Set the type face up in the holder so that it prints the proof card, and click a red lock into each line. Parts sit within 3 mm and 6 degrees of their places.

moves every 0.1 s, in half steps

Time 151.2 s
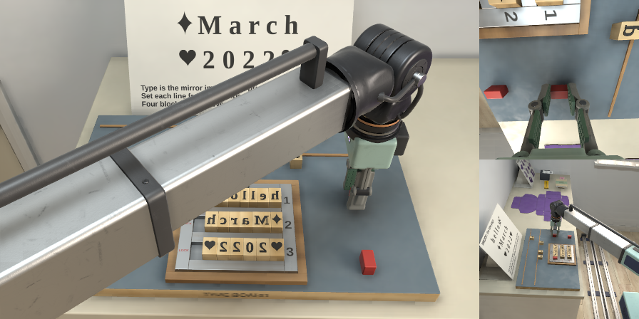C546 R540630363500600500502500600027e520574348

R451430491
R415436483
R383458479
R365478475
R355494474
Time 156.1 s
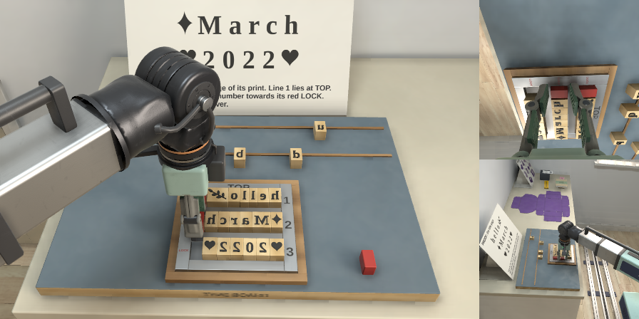C546 R481630351500600500502500600034e464573333

R545448486
R585456475500500500506
R623474466
R645486460
R652496456
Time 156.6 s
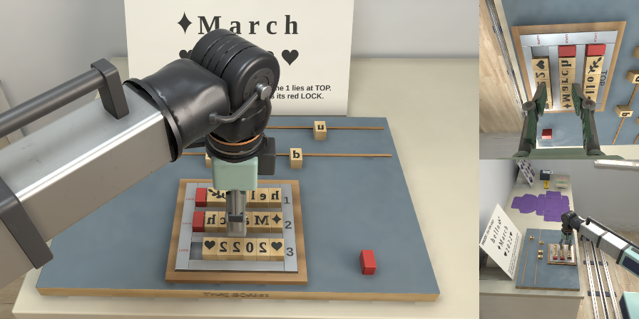C546 R496623347500600500502500600040e477567330

R655500457
R654500455
R654500455
R646504457
R634512461
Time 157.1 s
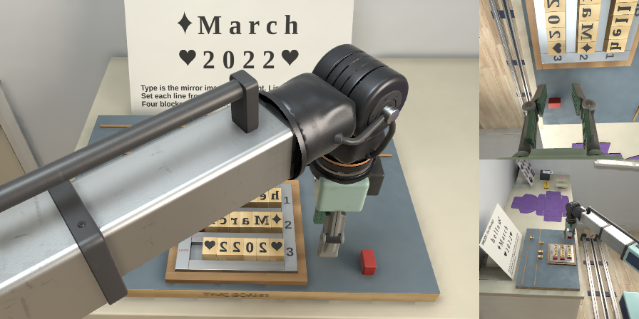C546 R527623338500600500502500600040e505567324

R602522470
R571530479
R537524488
R518516495
hold
